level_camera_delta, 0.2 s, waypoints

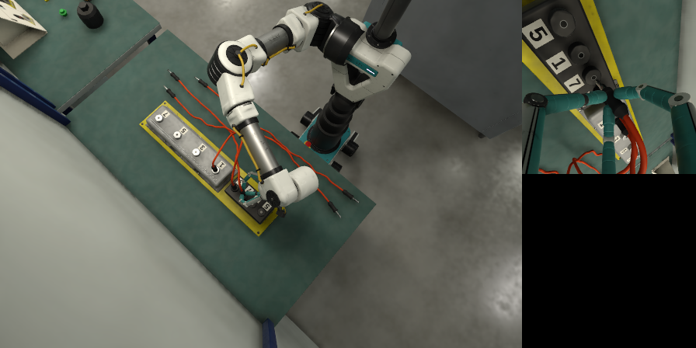R -59 1000 188, -55 83 7, -82 -56 12, 12, tips 0 -10 197, 13 6 198, -11 6 198. Camera 1141, 0 97 25, 100 0 0

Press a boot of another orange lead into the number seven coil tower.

R500500500501500501505t500506498i468491486m534495485
